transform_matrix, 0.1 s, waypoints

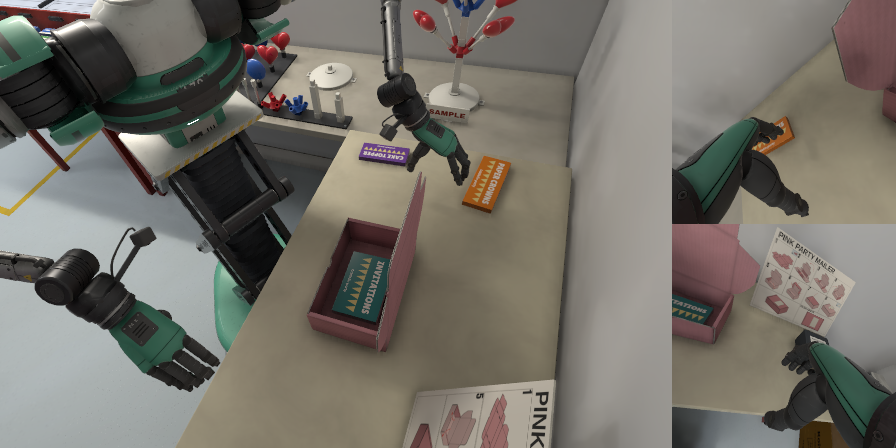R 412 -275 152, 0 13 -99, 99 15 2, 73, tips 15 3 124, 21 91 125, 4 91 125, -13 91 122, -28 93 108. L 412 354 77, 0 -1 -100, -92 -39 0, 96, tips 15 12 123, 21 -106 124, 4 -107 125, -13 -107 122, -28 -104 102. Base. Camera 792 -209 773, -51 34 -79, 67 73 -11
right matrix: -0.150 0.989 0.005 0.412 0.980 0.148 0.131 -0.275 0.129 0.024 -0.991 0.152; gripper: 0.073; thumb: 0.015 0.003 0.124; index: 0.021 0.091 0.125; middle: 0.004 0.091 0.125; ring: -0.013 0.091 0.122; little: -0.028 0.093 0.108
left matrix: 0.387 -0.922 -0.001 0.412 -0.922 -0.387 -0.011 0.354 0.009 0.005 -1.000 0.077; gripper: 0.096; thumb: 0.015 0.012 0.123; index: 0.021 -0.106 0.124; middle: 0.004 -0.107 0.125; ring: -0.013 -0.107 0.122; little: -0.028 -0.104 0.102
base: 0.000 0.000 0.000

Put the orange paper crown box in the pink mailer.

right matrix: -0.150 0.989 0.004 0.412 0.980 0.148 0.130 -0.274 0.128 0.024 -0.991 0.151; thumb: 0.015 0.004 0.125; index: 0.021 0.090 0.125; ring: -0.012 0.091 0.122; little: -0.029 0.092 0.108
left matrix: 0.383 -0.924 0.003 0.444 -0.924 -0.383 -0.008 0.401 0.009 0.001 -1.000 0.072; index: 0.021 -0.105 0.125; middle: 0.004 -0.106 0.125; ring: -0.013 -0.106 0.122; little: -0.028 -0.105 0.102
